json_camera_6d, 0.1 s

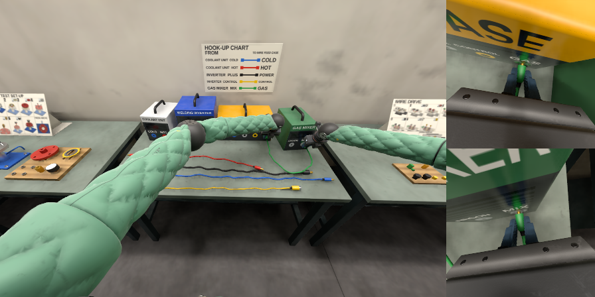R 516 -17 956, -4 33 94, 100 -7 7, 15. L 293 -78 1031, 2 33 94, 100 2 -2, 15. Base. Head 3 40. Camera 1472, -1 -76 -65
{"right": {"position": [0.516, -0.017, 0.956], "rotation": [-0.084, -0.943, 0.322, 0.996, -0.066, 0.067], "gripper": 0.015}, "left": {"position": [0.293, -0.078, 1.031], "rotation": [0.024, -0.944, 0.330, 1.000, 0.017, -0.024], "gripper": 0.015}, "base": [0.000, 0.000, 0.000], "head": [0.051, 0.703]}

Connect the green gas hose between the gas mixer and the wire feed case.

{"right": {"position": [0.515, -0.021, 0.961], "rotation": [-0.084, -0.946, 0.314, 0.995, -0.066, 0.069], "gripper": 0.000}, "left": {"position": [0.293, -0.083, 1.035], "rotation": [0.026, -0.947, 0.319, 0.999, 0.017, -0.030], "gripper": 0.000}, "base": [0.000, 0.000, 0.000], "head": [0.050, 0.703]}
